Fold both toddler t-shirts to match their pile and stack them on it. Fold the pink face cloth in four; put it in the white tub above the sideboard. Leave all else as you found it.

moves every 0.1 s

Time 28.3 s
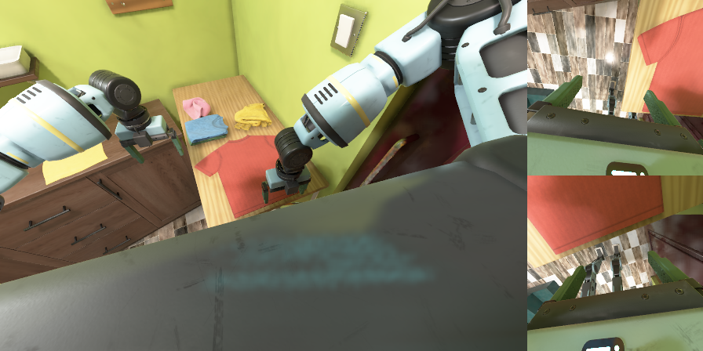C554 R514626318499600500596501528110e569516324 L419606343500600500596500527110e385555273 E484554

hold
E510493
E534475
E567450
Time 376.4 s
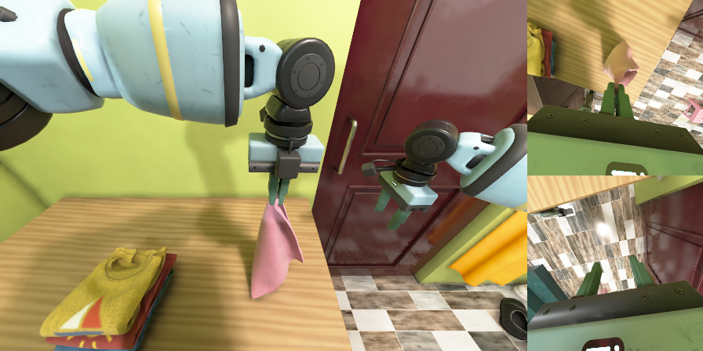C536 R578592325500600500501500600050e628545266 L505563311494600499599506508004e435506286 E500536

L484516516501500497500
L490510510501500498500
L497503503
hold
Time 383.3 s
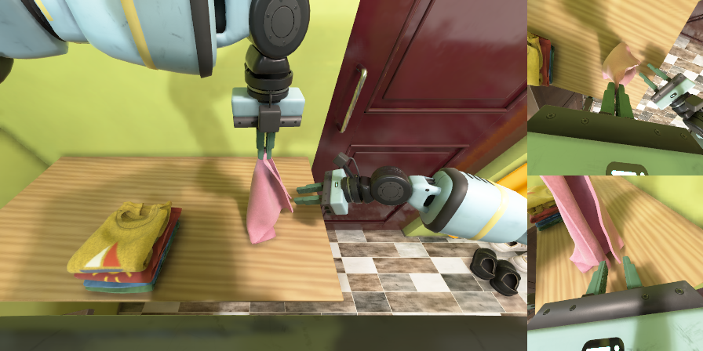C548 R522604323420554526531500595028e629563263 L500563317497600500600503508004e430504289 E500548

R492507506
R491508506
R490508506
R489508505
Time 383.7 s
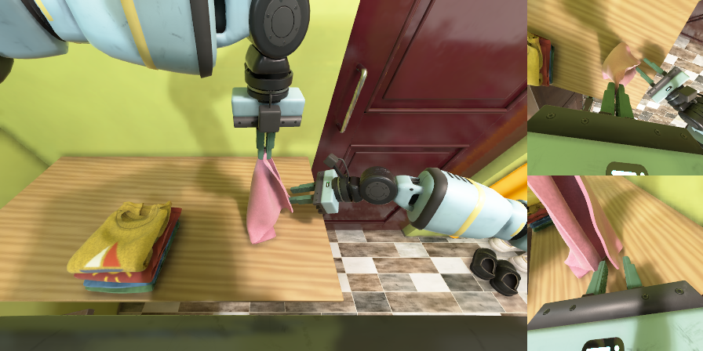C548 R518608325420554526531500595028e625566266 L500563317497600500600503508004e430504289 E500548

R490508504
R490507503
R490507503e492501508
R490506503
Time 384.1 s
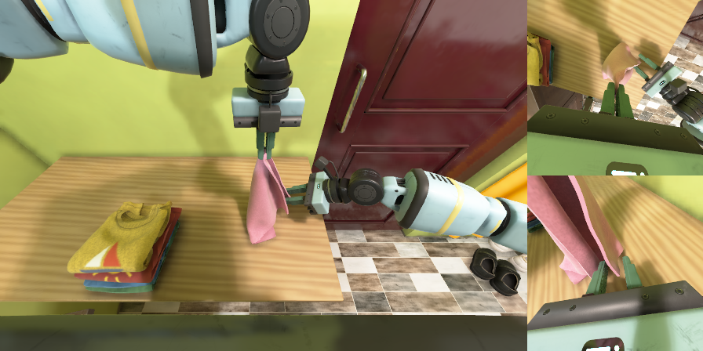C548 R514611327420554526531500595028e622568270 L500563318497600500600503508004e430504289 E500548

R492504502
R496504500
hold
hold
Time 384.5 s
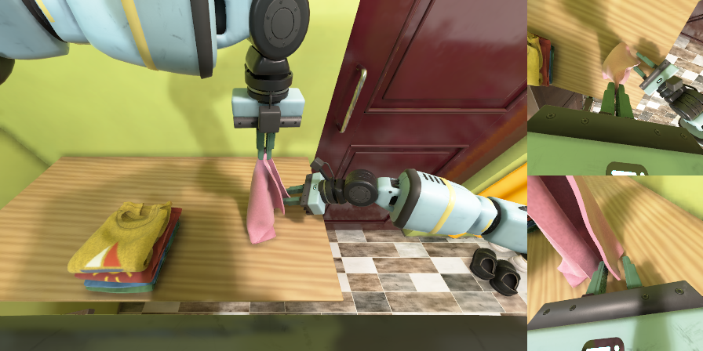C548 R512612327420554526531500595028e620568271 L500563318497600500600503508004e430504289 E500548

hold
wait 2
R500500500500500500472
hold
hold
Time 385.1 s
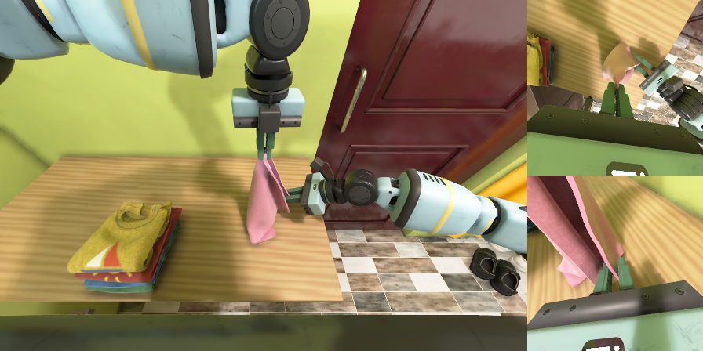C548 R512612327420554526531500595005e620568271 L500563318497600500600503508004e430504289 E500548

hold
hold
hold
hold
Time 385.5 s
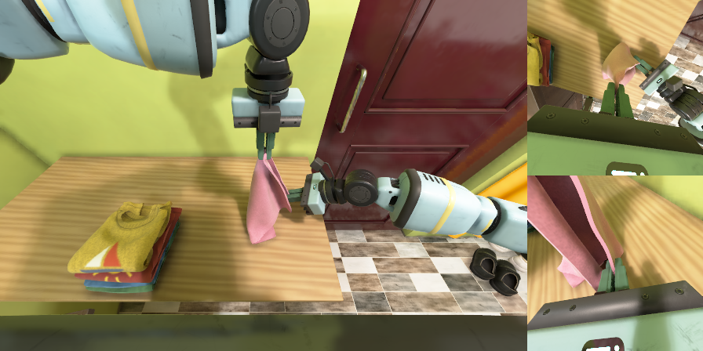C548 R512612327420554526531500595003e620568271 L500563318497600500600503508004e430504289 E500548

hold
hold
hold
hold
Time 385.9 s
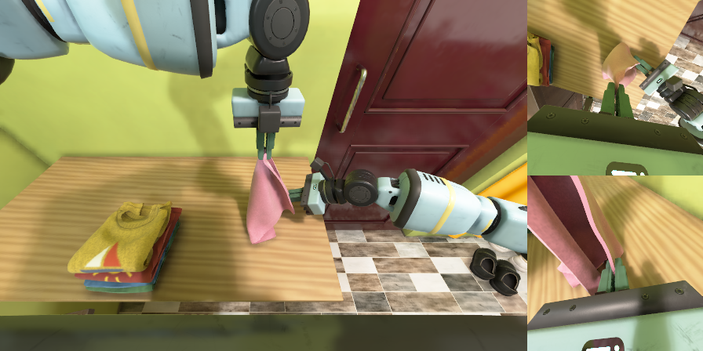C548 R512612327420554526531500595003e620568271 L500563318497600500600503508004e430504289 E500548

hold
hold
hold
hold
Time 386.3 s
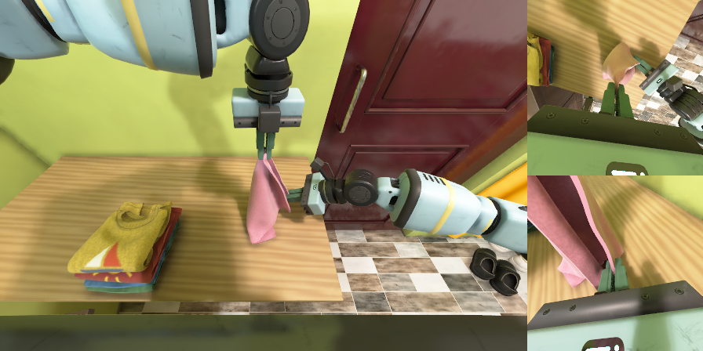C548 R512612327420554526531500595003e620568271 L500563318497600500600503508004e430504289 E500548

R502496499500499498500 L498498499500503500500
R505492497499499496500 L496495497499506500500
R506489495499499495500 L494493496499508499500
R506489494499498495500 L493494495500509499500
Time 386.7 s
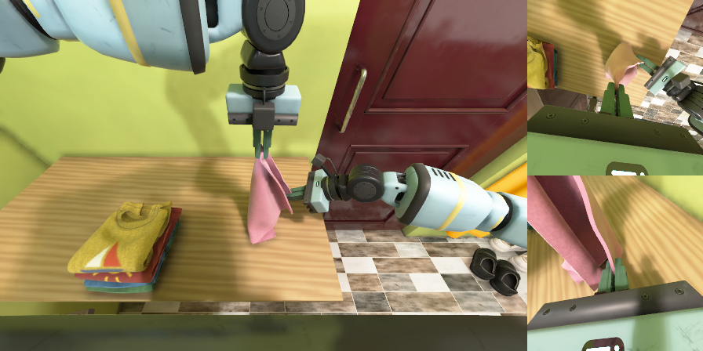C548 R514609326423559525530499595003e621566271 L498561316497600500600503499004e428504289 E500548

R506487494499498494500 L492494495500510500500
R506486494499498494500 L493493495500510500500
R507485493499498494500 L492492495500511500500
R507484492499498493500 L492492494499512500500
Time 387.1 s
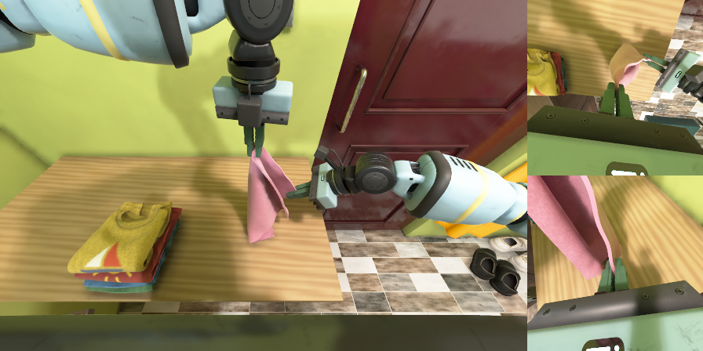C548 R517603323428566522527498596003e623561271 L495558314497600500599503483004e424503288 E500548

R507483492499497492500 L491492494499513500500
R506483492499497492500 L491493493499513500500e490497496
R506482492499497492500 L490493493500513500500
R506481491499498492500 L490492493500514500500
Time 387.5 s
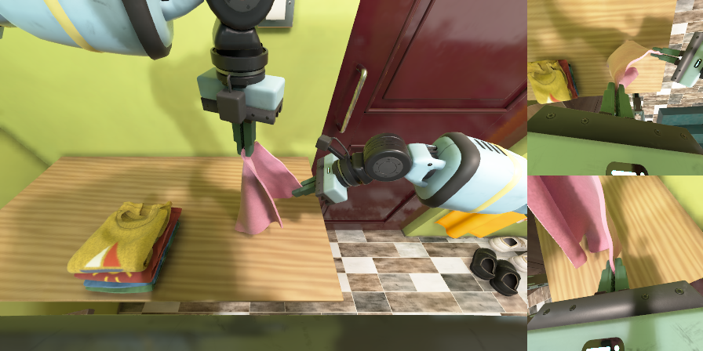C548 R520595319436574518524497597003e623554272 L491555311498600500594502465004e419502287 E500548

R506479491498498492500e499480504 L490492493500514500500
R505479491498497491500 L489493493499515500500
R504480490499496491500 L489494493499515500500
R504480490499497491500 L489495493500515500500
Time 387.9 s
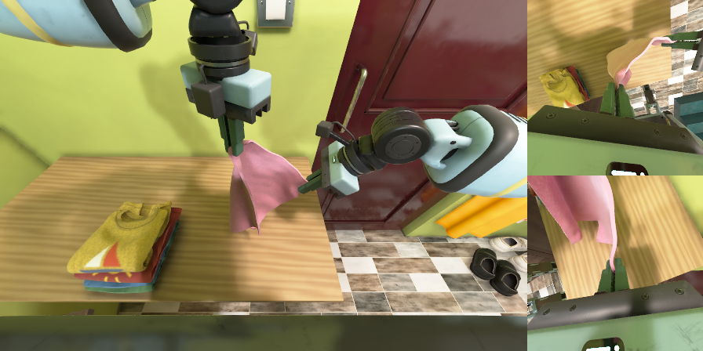C548 R522586315445582514519496598003e623546274 L486552308498600500584502445004e414503286 E500548

R504480490498497491500 L489496493500515500500
R504480489498497491500 L489497492499515500500
R502481489498497491500 L489498492499515500500e488501496
R502480489499497490500 L488499492500516500500
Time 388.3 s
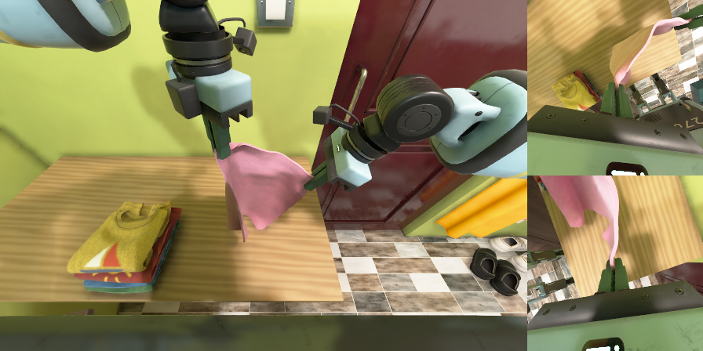C548 R523577310456589510515496599003e620539276 L481551305498600500569501428004e409504284 E500548

R501481490499497490500 L489499492500516500500
R500482490498497491500 L489500493499515500500
R499483490498497492500e487480507 L489501493499515500500
R499483490499497491500 L490502493500515500500
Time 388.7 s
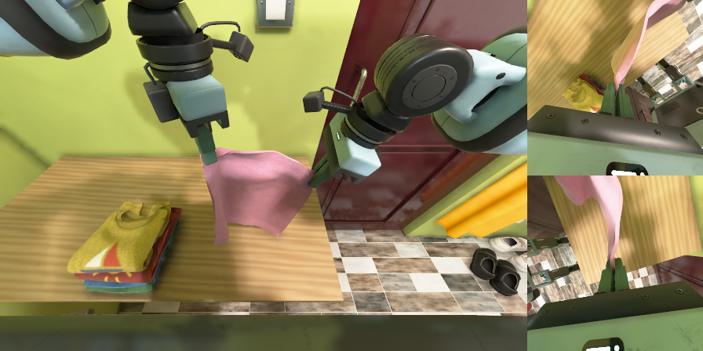C548 R523569306468595507511496599003e615531280 L477551302499600500551501414004e403506283 E500548

R499484489499497491500 L490502493500514500500
R498485489498497492500 L490503493499514500500
R497486490498498492500 L490504494500513500500
R496486491499498492500 L490504494500513500500
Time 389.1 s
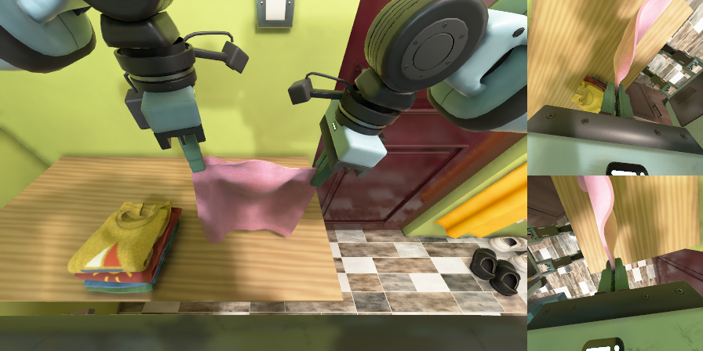C548 R522563301480598504507498600003e609524282 L472552299499600500532501405004e399509282 E500548

R496487491499497492500 L490504494500513500500
R496488491499497493500 L491504494500512499500e489504495
R496488492499498493500 L492504494500511500500
R495488492499498494500 L493504494499511500500
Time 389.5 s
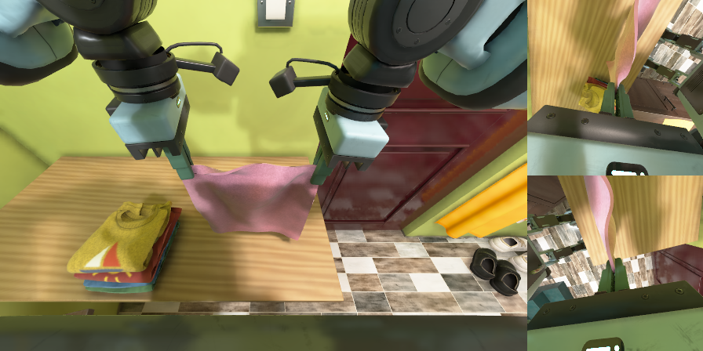C548 R520557297490600502504498600003e602518285 L469554296499600500515500401004e394511281 E500548

R495489493499498494500 L493504495499510500500
R495491493499498495500 L493504496500509500500
R495492494499498495500 L494503496500508500500
R495492494499498496500e489488500 L495503496500507500500
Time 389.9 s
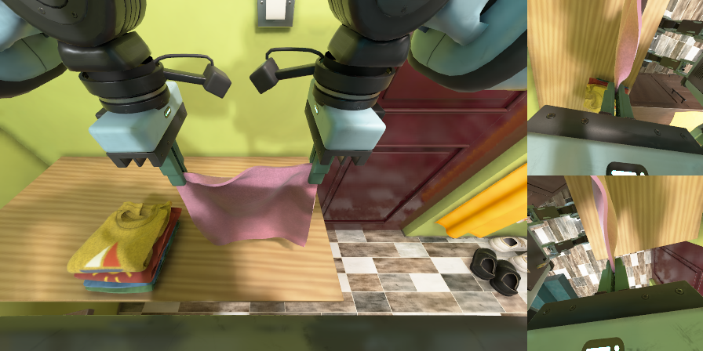C548 R518554294498600500501500600003e596514286 L466555294499600500502500400004e392513280 E500548

R497495497499499497500e493490499 L497502498500505500500
Re497497500
hold
hold
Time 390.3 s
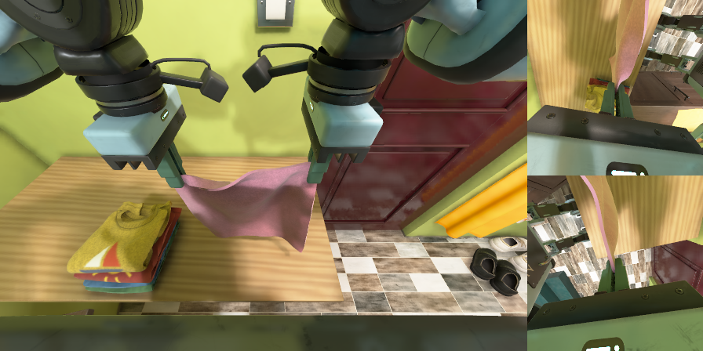C548 R518553294500600500500500600003e594511286 L465556294499600500499500400004e391514280 E500548

hold
hold
hold
hold
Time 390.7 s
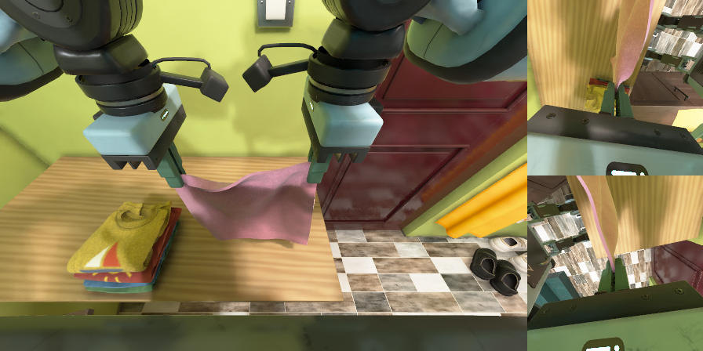C548 R518553294500600500500500600003e594511286 L465556294499600500500500400004e391514280 E500548

hold
hold
hold
hold
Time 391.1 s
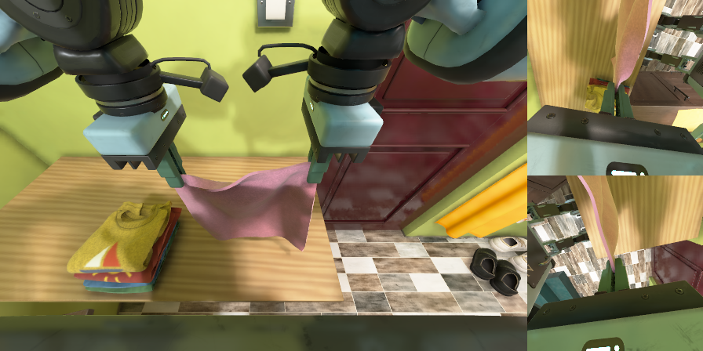C548 R518553294500600500500500600003e594511286 L465556294499600500500500400004e391514280 E500548

hold
hold
hold
hold
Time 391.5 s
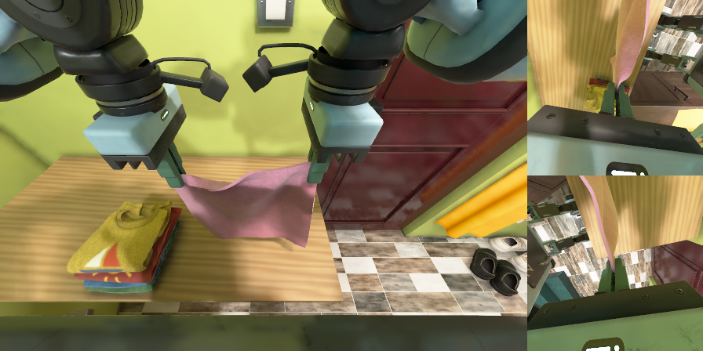C548 R518553294500600500500500600003e594511286 L465556294499600500500500400004e391514280 E500548

hold
hold
hold
hold
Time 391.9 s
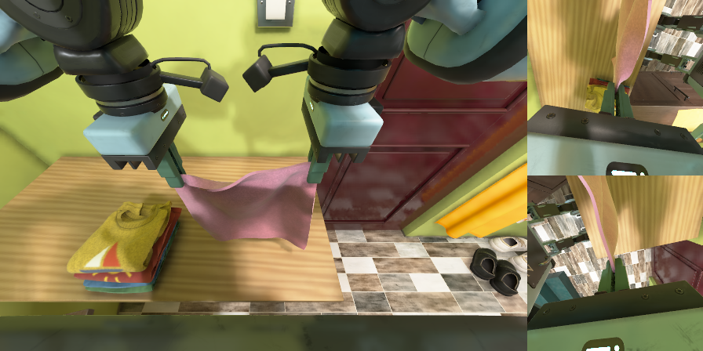C548 R518553294500600500500500600003e594511286 L465556294499600500500500400004e391514280 E500548

hold
hold
hold
hold
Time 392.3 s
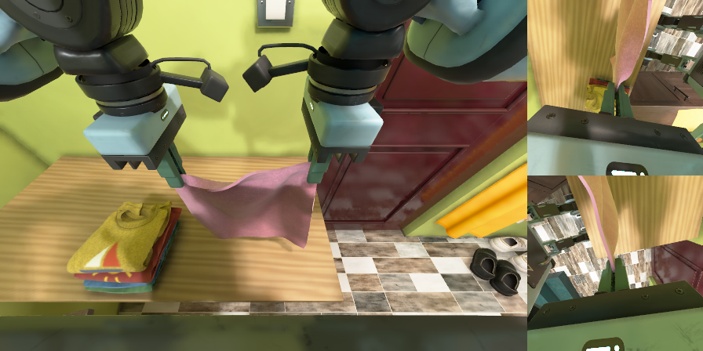C548 R518553294500600500500500600003e594511286 L465556294499600500500500400004e391514280 E500548

hold
hold
hold
hold
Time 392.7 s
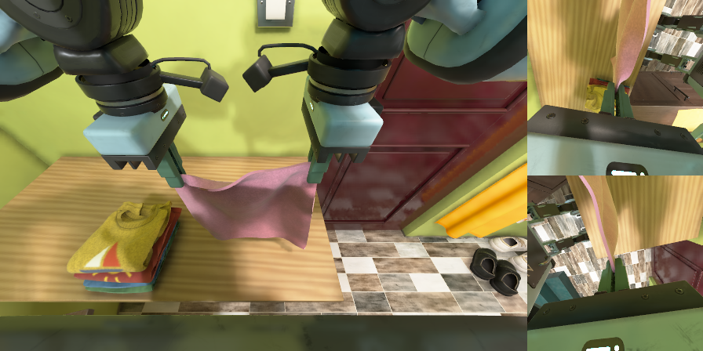C548 R518553294500600500500500600003e594511286 L465556294499600500500500400004e391514280 E500548

hold
hold
hold
hold
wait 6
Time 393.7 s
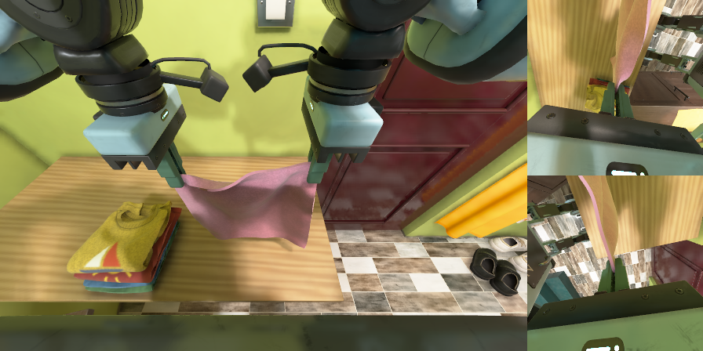C548 R518553294500600500500500600003e594511286 L465556294499600500500500400004e391514280 E500548

R501506500 L498506500
R502513501499500500500 L497513501499500500500
R503517502498500500500 L497516503498500500500
R503517504 L497516505498500500500
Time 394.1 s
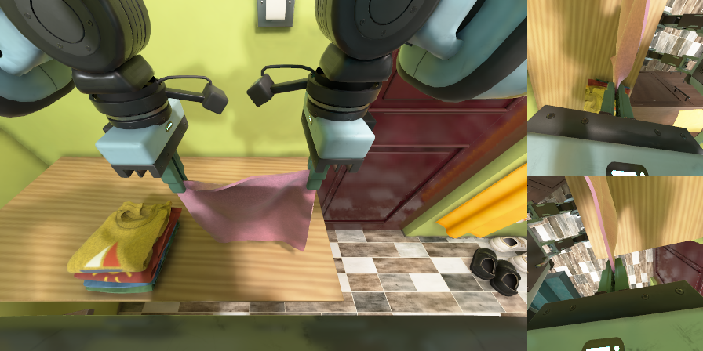C548 R519558294500600498501502600003e595514287 L464561295499600498500498400004e390516280 E500548

R503517505498500500500 L497516506498500500500
R502516506 L498514507498500500500
R501514509497499500500 L499513511498500500500e501506503
R500512513497499500500 L500512515497500500500e502506504
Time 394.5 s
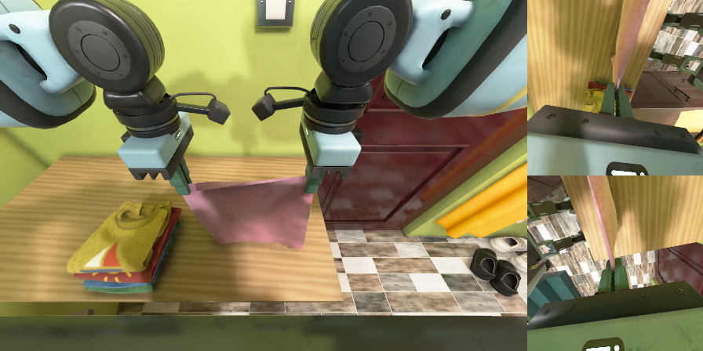C548 R519564297500600495500505600003e596519288 L463566298499600495500495400004e389520281 E500548

R500512517496500500500 L500512518497501500500e505507506
R500512520496500500500 L499512520496501500500
R500512522496500500500 L500512521496500500500
R500513521496500501500 L500513520496500500500
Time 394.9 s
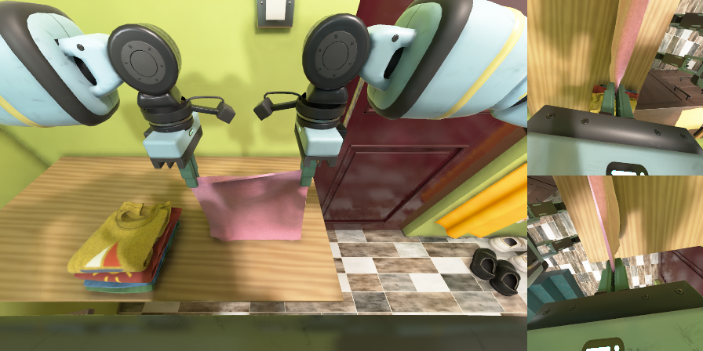C548 R519570307500599489501511599003e594523291 L464572307500599488500488401004e392524284 E500548

R501514520497500501500 L500514520497500500500
R501515520497500500500 L500515520497500500500
R500515521496499500500e491507505 L500515520497500500500
R500515521496499500500 L499515520497500500500
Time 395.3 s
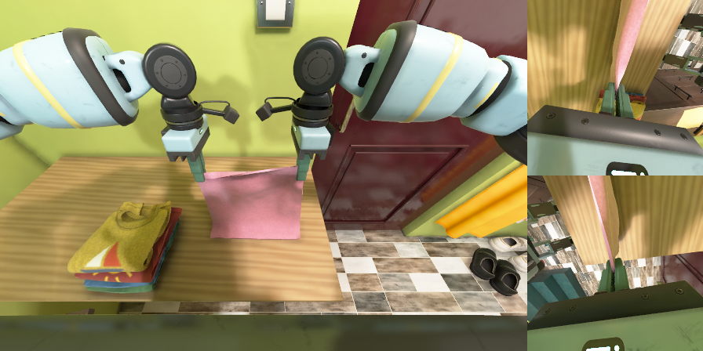C548 R519577316499599483500517599003e591528293 L464579316500599483500483401004e396529288 E500548

R500516520497500500500 L500517520497500500500
R500517519497500500500 L500518519497500500500
R500517520497500500500 L500517519497500500500
R500518520498500500500 L499517519498500500500
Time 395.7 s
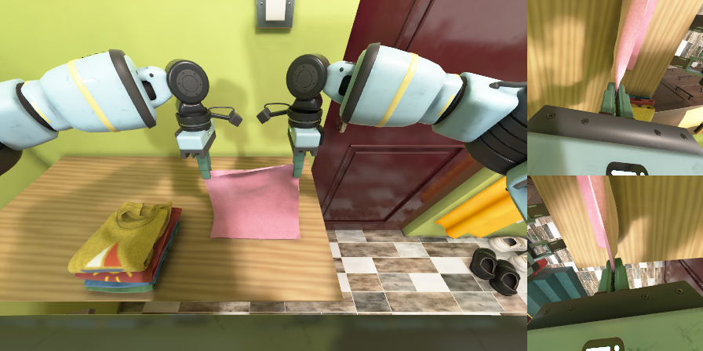C548 R519584324499598479500521598003e586533295 L464587325500598478500478402004e400533291 E500548

R501518519498500500500 L500518518498500500500e512508507
R501518517498500500500 L500518518e513506507
R501517517 L500517517499500500500
R499515517 L500516516
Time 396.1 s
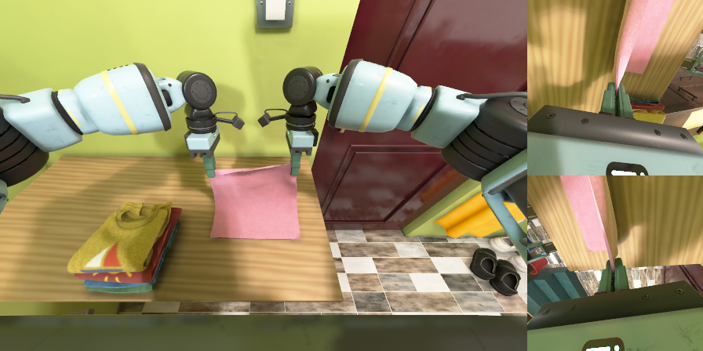C548 R519592332499597477500523597003e582537297 L464594332500597476500476403004e405537294 E500548

R500516515 L500516515
R500515514 L499514514501500501500
R501514513501500500500 L500513513502500501500
R500512512502500500500 L500513511502500500500
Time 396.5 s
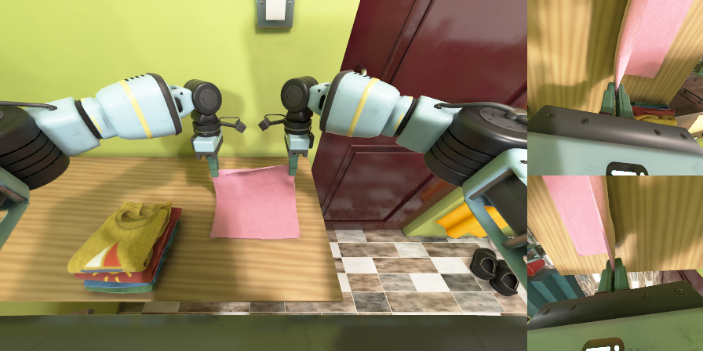C548 R519598338499597478500522597003e578541298 L464600338499598478500478402004e409540296 E500548

R500511511 L500512510
R500510509501500500500 L499510509501500500500
R500506505 L500506506
R500502502 L500502502
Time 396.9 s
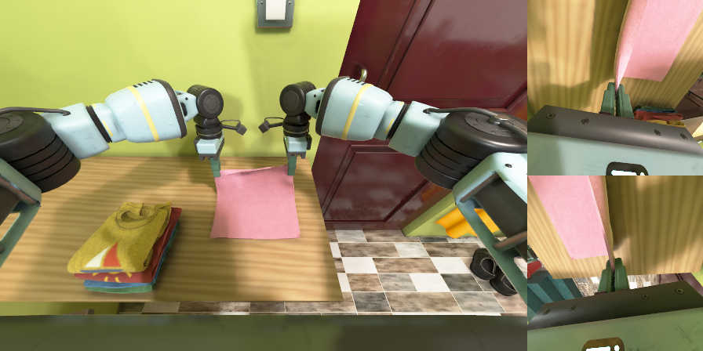C548 R519602341499598479500521598003e575543299 L464603341500598479500479402004e412543296 E500548

hold
hold
hold
hold
R501498496502500500500e507494499 L501498496502500500500
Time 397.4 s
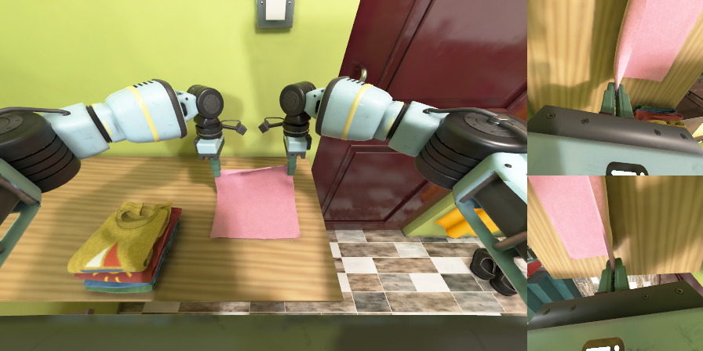C548 R519602341499598479500521598003e575544299 L464603341500598479500479402004e412543296 E500548

R502497492504500500500 L501497493504500500500
R503496489505500500500 L502496491506500500500
R503497489506500500500 L502495490506500500500e487491495
R503497488507500500500 L502496488506500500500
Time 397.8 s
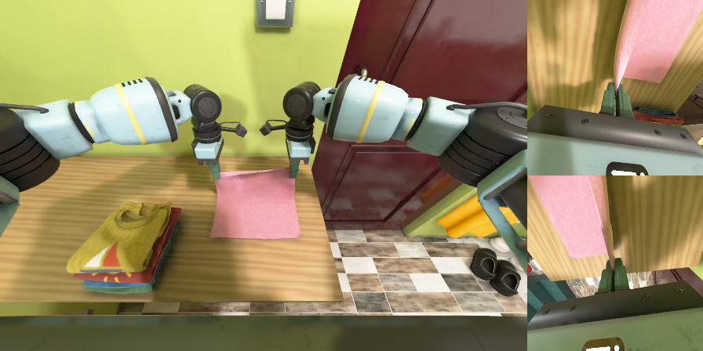C548 R520600336500599488500512599003e582540297 L465601337500599488500488401004e407540294 E500548

R502498487507500500500 L502497487507500500500
R501499486507500500500 L501498487508500500500
R501500485508500500500 L500499486508500500500
R500501484509500500500 L500501485509500500500
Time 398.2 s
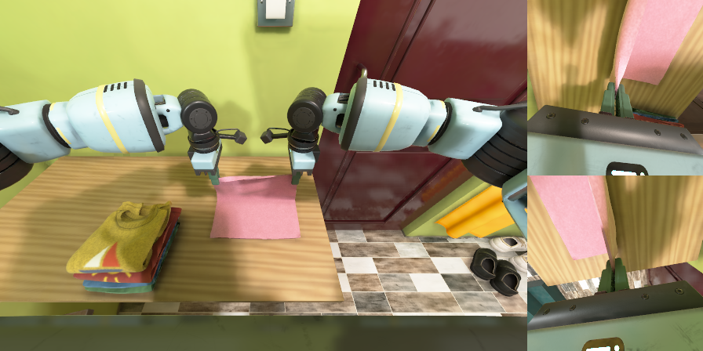C548 R521599330500600500500500600003e589539295 L465601331500600499500499400004e400538292 E500548

R500502484509500500500e514492494 L500502485509500500500
R500504483509500500500 L500504484510500500500
R500506483510500500500 L500504484510500500500
R500507483510500500500 L500506484510500500500
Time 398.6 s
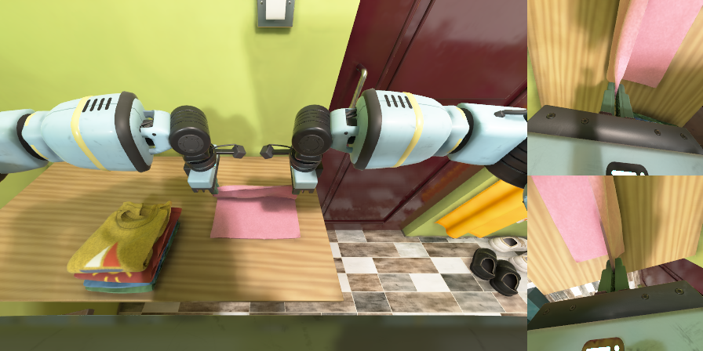C548 R521602323500599514501486599003e594537293 L465602324500599514500514401004e395537289 E500548

R500507483510500500500 L500506485510500500500
R501508484509500500500 L500508485509500500500
R500510484509500500500 L500509485509500500500
R500512485509500500500 L500511486509500500500
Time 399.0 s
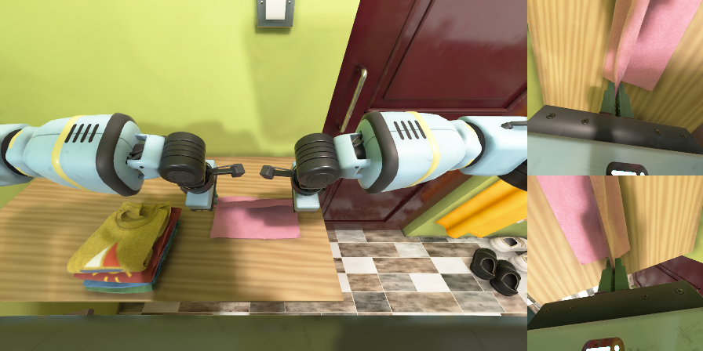C548 R521605316500596528501472596003e597538292 L465606318500596528500528404004e391539287 E500548

R500513486508500500500 L500513487509501500500e496504498
R500514488508500500500 L500514489508500500500
R500514489508499500500 L500513490507500500500
R500515490507500500500 L500514490506500500500
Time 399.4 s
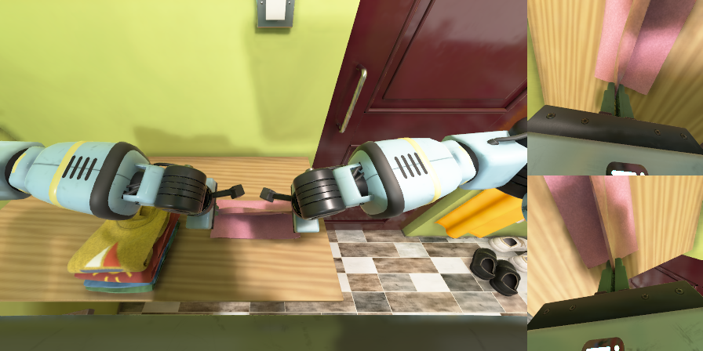C548 R521612311500592539500461592003e596541292 L465612313500592538500538408004e390542286 E500548

R500514492506500500500 L500514492506500500500
R500514493505500500500 L499514493505500500500
R500514494504500500500 L500513494504500500500
R500513495504500500500 L500512495504500501500
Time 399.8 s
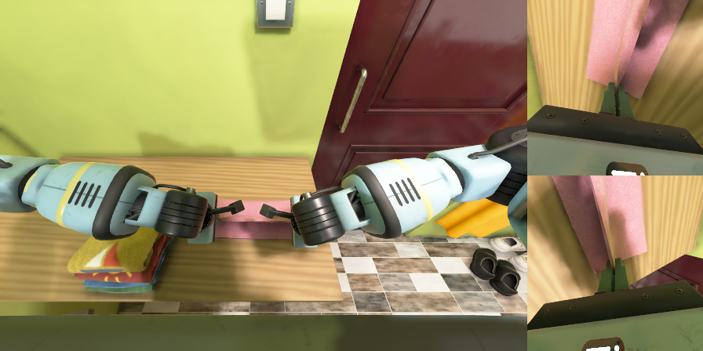C548 R521618308500589545501455589003e595546293 L465618310500590544500544410004e391546286 E500548

R501511496503500500500e496507501 L500512496504500501500
R501507497502500500500e497502501 L500507498
hold
hold
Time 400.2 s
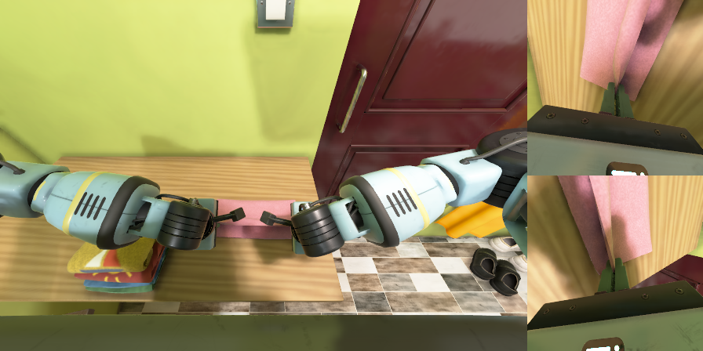C548 R521620307500588547501453588003e594548293 L465620309500588547500547412004e391549287 E500548

hold
R500500501
hold
R500500500 L499500500
hold
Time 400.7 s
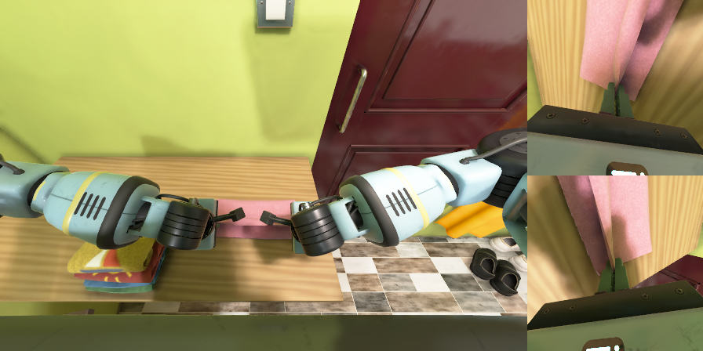C548 R521620307500588547501453588003e594548293 L465620309499588547500547412004e391549287 E500548

hold
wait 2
R500500498
R500501497
R500501497
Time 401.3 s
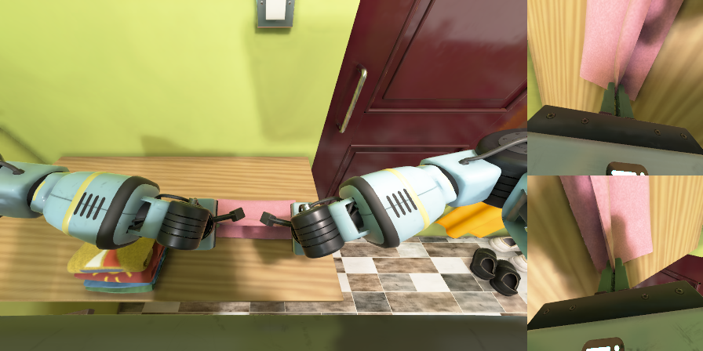C548 R521620307500588547501453588003e594548293 L465620309500588547500547412004e391549287 E500548

hold
hold
hold
R500500501500500500521 L500500500500500500530
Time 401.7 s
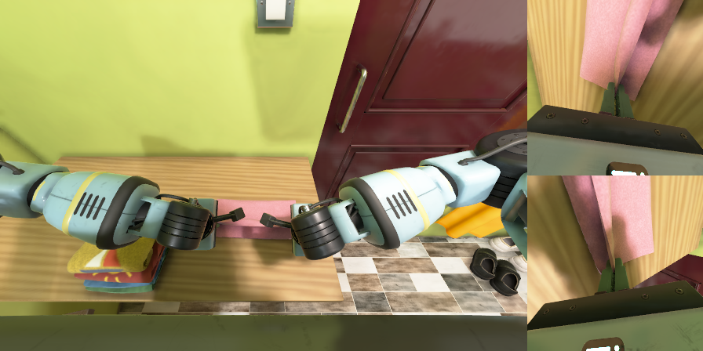C548 R521621306500588547501453588006e594548293 L465620309500588547500547412004e391549287 E500548

hold
hold
hold
hold
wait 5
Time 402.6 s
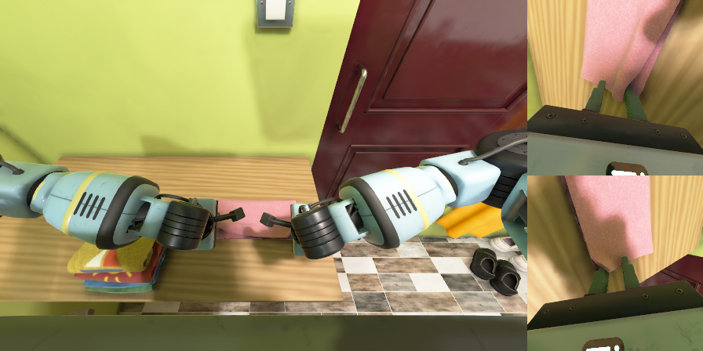C548 R521621306500588547501453588024e594548293 L465620309500588547500547412034e391549287 E500548

R500497494498500500500 L500495496498500500500
R500495489495500500500 L500489492496500500500
R500492487494500500500 L500485490495499499500
R500490487493501500500 L500484490494498498500e497487498
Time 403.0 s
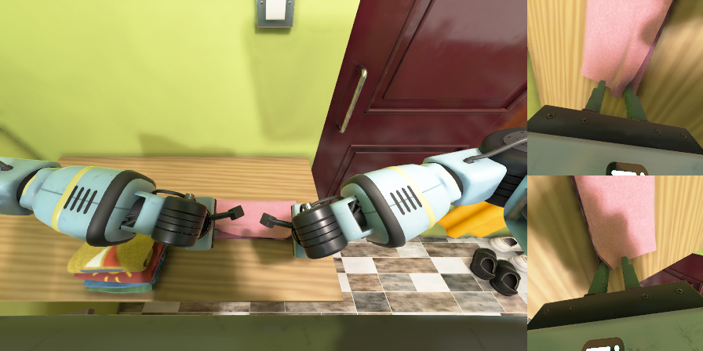C548 R521619303500591542501458591024e594547293 L465616306500591543500543410034e390547286 E500548

R501487486491502500500 L499484491492495498500
R503486487490502501500 L498484492490493498500
R504485492491503501500 L498486495490490497500
R505484496491505502500 L498488498491488496500
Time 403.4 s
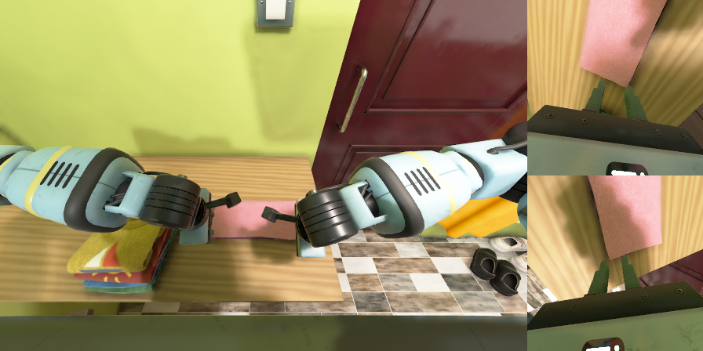C548 R522612298500596530504470595024e597543292 L464609303499595530511530405034e389542285 E500548

R507484499492507502500 L497490501492486496500
R510485500493507501500 L497491503493484497500
R512486500494507501500 L498493505494485497500
R512487500495507501500 L499494506494486497500
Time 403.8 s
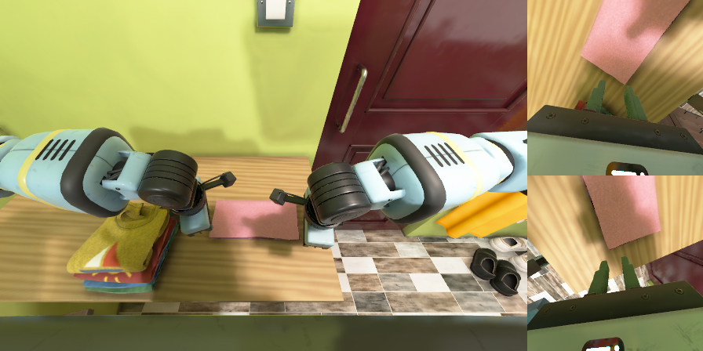C548 R526606297500598519514481597024e603540289 L463606304499598520533519408034e387541284 E500548

R512489500496506501500e513491492 L498496507495488498500
R511491500496505501500 L499498507496490498500
R507495499 L499499504
R502498500 L500500501499498499500
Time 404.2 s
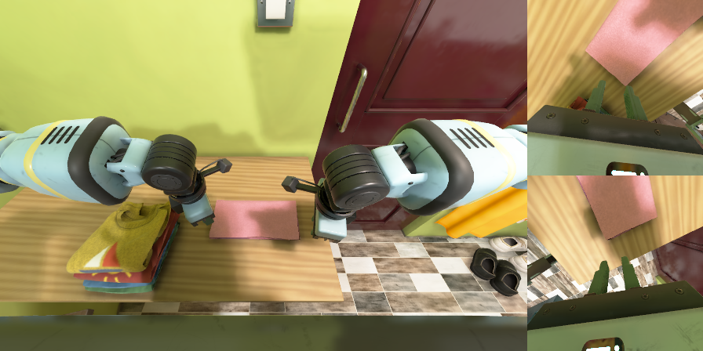C548 R530602297500599514522486597024e607537286 L463604306500599514546512412034e387541284 E500548

L500500500
hold
R501500500500500500536 L500500500500500500510
R506498498 L500500501500497500500e500496500
